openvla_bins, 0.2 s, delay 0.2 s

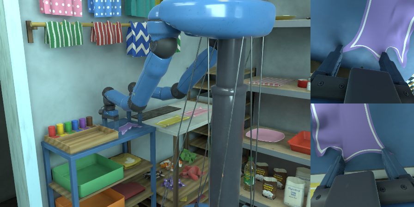R -136 118 1927, 0 97 23, -79 -14 60, 82. L -268 155 1783, 2 97 25, 81 13 -57, 82. Base. Camera 1323, -1 -97 -24

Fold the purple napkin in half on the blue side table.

128 124 127 128 128 128 225 128 128 129 128 128 128 233 128 128 128
